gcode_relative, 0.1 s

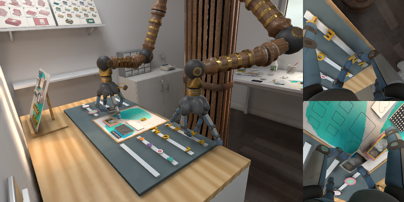R 625 -123 54, 0 0 -100, 99 -12 0, 42, tips 0 -32 162, 124 0 173, 0 30 162, -125 0 173. L 464 376 56, 0 0 -100, -100 0 0, 19, tips 0 20 179, 133 0 167, 0 -19 179, -135 0 167. Base. Camera 1046 874 505, -55 -75 -36, -79 60 -6

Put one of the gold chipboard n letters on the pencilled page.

T1 G91 G1 X0.0 Y0.0 Z0.0 A0.0 B0.0 C0.0 S27.9
T1 M100 (index) -1.5 0.0 0.8
T2 G91 G1 X0.0 Y0.0 Z0.0 A0.0 B0.0 C0.0 S4.8
